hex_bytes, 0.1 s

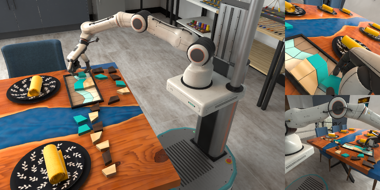R -392 757 1313, 16 97 -19, -76 0 -64, 23, tips 24 36 155, 24 96 157, 9 64 90, -14 60 80, -31 60 72. Base. Camera 798, 0 57 82, 100 0 0

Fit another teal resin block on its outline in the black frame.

7FE80280E7FB80881FF20800800800800800800800800800800800800800800800800800800
